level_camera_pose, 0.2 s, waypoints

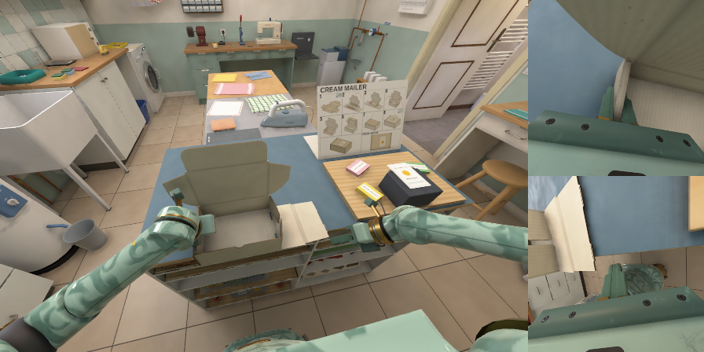R 224 538 242, -59 79 16, 80 55 23, 0. L -193 493 266, -11 86 49, 98 1 20, 9. Base. Head -12 46. Camera 524, 0 72 70, 100 0 0
R556635310441579516580555523000 L452623317489586549598501520009 B500500500 E500500

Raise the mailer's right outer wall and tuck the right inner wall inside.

R553635311441579516580555523000 L452624317488587549598502520006
